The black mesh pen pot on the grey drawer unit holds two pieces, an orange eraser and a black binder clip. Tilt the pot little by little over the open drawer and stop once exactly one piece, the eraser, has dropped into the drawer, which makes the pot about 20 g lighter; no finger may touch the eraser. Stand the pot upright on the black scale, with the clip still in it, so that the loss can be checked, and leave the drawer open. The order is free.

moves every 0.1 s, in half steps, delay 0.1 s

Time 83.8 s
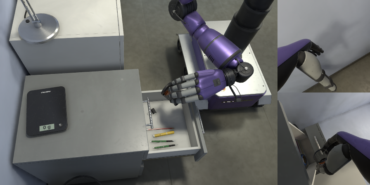C560 R559762393422562512445443440072t528530718i536629720m507629719r478623713l452627691e565714504 L684655327500600500489500599168t526519716i537318718m507317719r478316713l451319680e795604397

R505498497509500506500e535504485
R503498498506500506500e532504487
R504498500504498502500e520504487
R502498499502498503500e512502485
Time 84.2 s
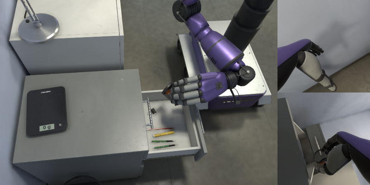C560 R560762393420557516447444437072t527530718i536629720m507629719r478623713l452627691e570714504 L684655327500600500489500599168t526519716i537318718m507317719r478316713l451319680e795604397

R500498500
hold
hold
hold
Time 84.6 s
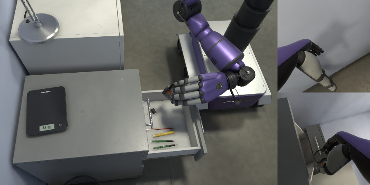C560 R560762393419556516448443436072t527530718i536629720m507629719r478623713l452627691e571714504 L684655327500600500489500599168t526519716i537318718m507317719r478316713l451319680e795604397

hold
hold
R500496500
hold
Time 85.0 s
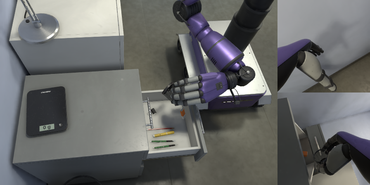C560 R560762393419556515448443436072t527530718i536629720m507629719r478623713l452627691e571714504 L684655327500600500489500599168t526519716i537318718m507317719r478316713l451319680e795604397

R501496502501500502500
hold
hold
hold
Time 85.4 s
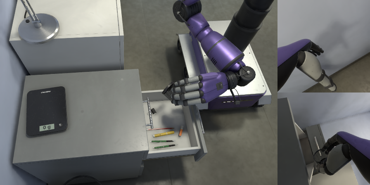C560 R560762393418556516449443436072t527530718i536629720m507629719r478623713l452627691e571714504 L684655327500600500489500599168t526519716i537318718m507317719r478316713l451319680e795604397

hold
hold
R492490505489502490500
R482478509476502480500
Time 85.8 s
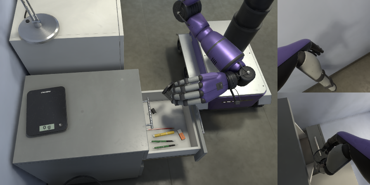C560 R560761393420559515447443438072t527530718i536629720m507629719r478623713l452627691e570714505 L684655327500600500489500599168t526519716i537318718m507317719r478316713l451319680e795604397

R473464510470502478500
R468452508468506482500
R459440502468508487500
R452428499469510491500e475496501
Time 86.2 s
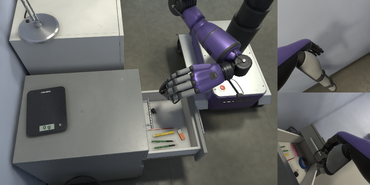C560 R553752393433574501434441454072t527530718i536629720m507629719r478623713l452627691e563712515 L684655327500600500489500599168t526519716i537318718m507317719r478316713l451319680e795604397

R447418495466514495500e478498488
R444412493468516498500e486500478
R439412489471518502500e491502470
R432414486471520502500e493504462
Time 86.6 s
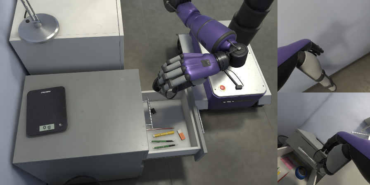C560 R543736390438578490427438473072t526530718i536629720m507629719r478623713l452627691e558711517 L684655327500600500489500599168t526519716i537318718m507317719r478316713l451319680e795604397

R424424484472520501500e516508469
R417434483472520501500e534510474
R410446483471522499500e518508465
R402456483471522499500e494504457
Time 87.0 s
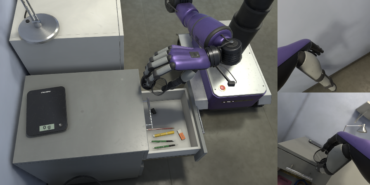C560 R522719385440578481421439502072t526530718i536629720m507629719r478623713l452627691e559711514 L684655327500600500489500599168t526519716i537318718m507317719r478316713l451319680e795604397

R399468481472520501500e485504453
R396476480474520500500e484504451
R394486481476520499500e484502448
R394492481476520496500e484500448
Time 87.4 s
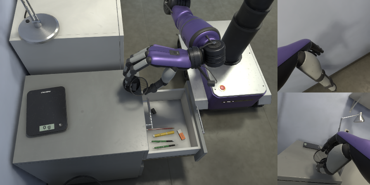C560 R499714379441577474419447525072t526530718i536629720m507629719r478623713l452627691e556712507 L684655327500600500489500599168t526519716i537318718m507317719r478316713l451319680e795604397

R395494483476518496500e483498447
R393494484477518498500e483498447
R393494484479518497500e483496442
R394494485479518497500e482494441
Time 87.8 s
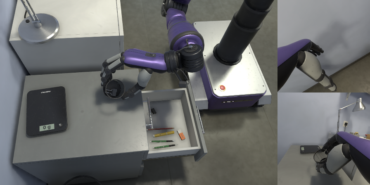C560 R475713374442575468421458545072t526530718i536629720m507629719r478623713l452627691e552711499 L684655327500600500489500599168t526519716i537318718m507317719r478316713l451319680e795604397

R394490488477518498500e479494440
R394490488476518496500e479492440
R393488491479516497500e476490439
R393484491479516497500e474488439
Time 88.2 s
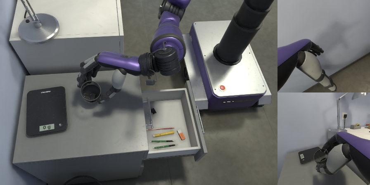C560 R454711370442573463425471559072t526530718i536629720m507629719r478623713l452627691e548710492 L684655327500600500489500599168t526519716i537318718m507317719r478316713l451319680e795604397

R395486494477516498500e474486439
R395484494478518499500e474482439
R394486495478518499500e470480436
R396488496478516499500e468478437
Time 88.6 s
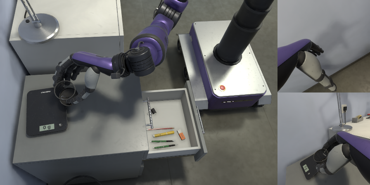C560 R427707367440567457433487573072t526531718i536629720m507629719r478623713l452627691e540706479 L684655327500600500489500599168t526519716i537318718m507317719r478316713l451319680e795604397

R404498496480514498500e471480442
R415506496483514499500e476480446
R439520500486510500500e486484459
R463528502491506501500e496490474
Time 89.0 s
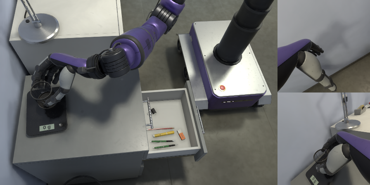C560 R409708365437563454439498580072t526531718i536629720m507629719r478623713l452627691e536703472 L684655327500600500489500599168t526519716i537318718m507317719r478316713l451319680e795604397

R485522502497504502500e500494481
hold
hold
hold
